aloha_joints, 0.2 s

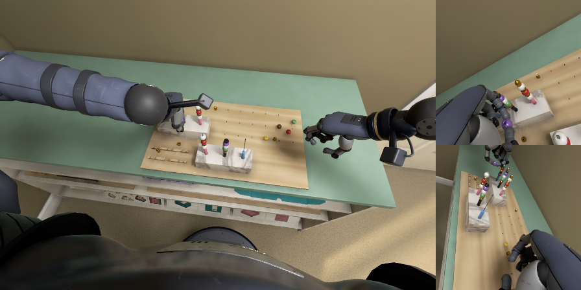R joints 81 78 -94 127 90 -45 -9, 405 -221 162, -5 4 -100, 57 82 0, 11, tips 17 29 106, 17 66 108, 6 44 74, -10 40 66, -21 39 59. L joints 93 51 -108 137 42 -83 107, 437 161 162, 2 -7 -100, -98 -21 -1, 5, tips 18 -32 106, 18 -60 108, 7 -44 66, -9 -41 60, -21 -41 54. Torso joints 719. Base. Head 8 60. Camera 116 9 614, 50 7 -86, 14 -99 0
[1.617, 0.882, -1.887, 2.393, 0.725, -1.452, 1.876, 0.05, 0.018, -0.032, 0.106, 0.018, -0.060, 0.108, 0.007, -0.044, 0.066, -0.009, -0.041, 0.060, -0.021, -0.041, 0.054, 1.419, 1.366, -1.637, 2.221, 1.579, -0.782, -0.156, 0.11, 0.017, 0.029, 0.106, 0.017, 0.066, 0.108, 0.006, 0.044, 0.074, -0.010, 0.040, 0.066, -0.021, 0.039, 0.059, 0.719, 0.000, 0.000, 0.000, 0.143, 1.044]

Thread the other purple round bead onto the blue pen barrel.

[1.635, 0.851, -1.867, 2.391, 0.759, -1.381, 1.762, 0.02, 0.017, -0.034, 0.105, 0.018, -0.057, 0.106, 0.007, -0.044, 0.066, -0.010, -0.041, 0.060, -0.021, -0.040, 0.054, 1.418, 1.366, -1.639, 2.220, 1.578, -0.781, -0.157, 0.11, 0.017, 0.029, 0.106, 0.017, 0.066, 0.108, 0.006, 0.044, 0.073, -0.010, 0.041, 0.065, -0.021, 0.039, 0.059, 0.719, 0.000, 0.000, 0.000, 0.143, 1.044]
